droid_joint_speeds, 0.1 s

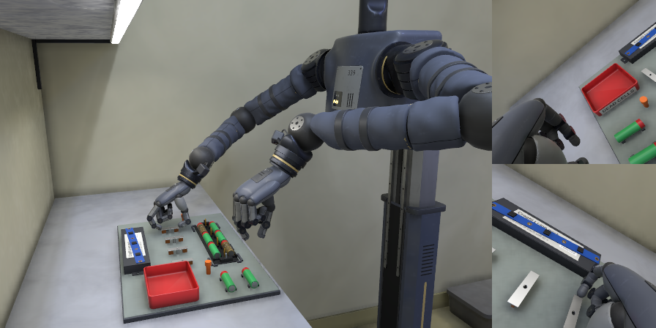R joints 48 43 -76 94 27 -49 70, 573 -173 21, 2 19 -98, 100 0 2, 28, tips 16 17 107, 16 76 108, 7 44 65, -10 42 58, -22 41 53. L joints 64 67 -85 129 35 -67 73, 463 225 154, 0 0 -100, -100 1 0, 7, tips 15 -31 124, 16 -62 125, 6 -43 74, -10 -40 66, -21 -39 60. Torso joints 794. Base. Camera 716 955 477, -30 -92 -23, -95 31 -1

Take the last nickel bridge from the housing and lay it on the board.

[0.00, 0.01, 0.00, 0.00, 0.00, 0.00, 0.00, 0.74, 0.008, -0.028, 0.009, 0.000, 0.032, 0.017, 0.000, 0.000, 0.000, 0.000, 0.000, 0.000, 0.000, 0.000, 0.000, 0.00, -0.01, 0.00, 0.00, 0.00, -0.01, 0.00, 0.92, 0.000, 0.000, 0.000, 0.000, 0.000, 0.000, 0.000, 0.000, 0.000, 0.000, 0.000, 0.000, 0.000, 0.000, 0.000, -0.001, 0.000, 0.000, 0.00]
